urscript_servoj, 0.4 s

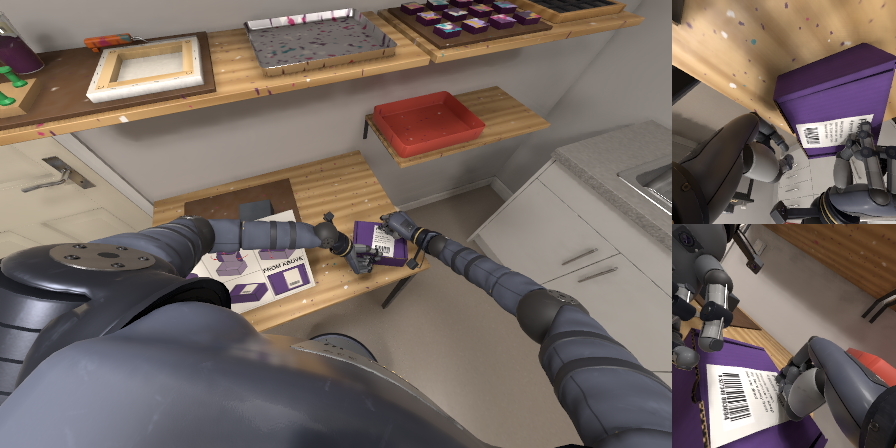R joints 49 14 -97 44 14 32 43, 572 34 85, 23 53 -82, 32 75 58, 0, tips 21 44 80, 17 47 124, 6 43 74, -10 40 66, -22 39 60. L joints 31 36 -74 93 -116 33 -10, 447 11 111, 45 -87 -21, 33 -6 94, 0, tips 16 -40 122, 16 -61 124, 7 -43 70, -10 -40 62, -21 -40 56. Torso joints 899. Base. Head 22 58. Camera 113 26 796, 49 20 -85, 37 -93 0
servoj([0.8541, 0.2506, -1.6851, 0.7649, 0.2392, 0.5649, 0.7485]) # right
rq_move(255) # right
set_thumb([0.021, 0.044, 0.080]) # right
set_index([0.017, 0.047, 0.124]) # right
set_middle([0.006, 0.043, 0.074]) # right
set_ring([-0.010, 0.040, 0.066]) # right
set_little([-0.022, 0.039, 0.060]) # right
servoj([0.5341, 0.6345, -1.2851, 1.6318, -2.0210, 0.5813, -0.1750]) # left
rq_move(255) # left
set_thumb([0.016, -0.040, 0.122]) # left
set_index([0.016, -0.061, 0.124]) # left
set_middle([0.007, -0.043, 0.070]) # left
set_ring([-0.010, -0.040, 0.062]) # left
set_little([-0.021, -0.040, 0.056]) # left
set_torso([0.899])
set_base([0.000, 0.000, 0.0000])
set_head([0.3835, 1.0135])

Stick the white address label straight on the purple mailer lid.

servoj([0.8523, 0.2461, -1.6872, 0.7548, 0.2383, 0.5680, 0.7497]) # right
set_thumb([0.022, 0.045, 0.081]) # right
set_index([0.017, 0.049, 0.124]) # right
set_middle([0.006, 0.043, 0.075]) # right
servoj([0.5214, 0.6374, -1.2836, 1.6503, -2.0496, 0.5820, -0.1513]) # left
rq_move(244) # left
set_thumb([0.015, -0.032, 0.124]) # left
set_index([0.015, -0.062, 0.125]) # left
set_middle([0.006, -0.044, 0.074]) # left
set_ring([-0.010, -0.040, 0.066]) # left
set_little([-0.021, -0.039, 0.060]) # left
set_base([0.000, 0.000, 0.0003])
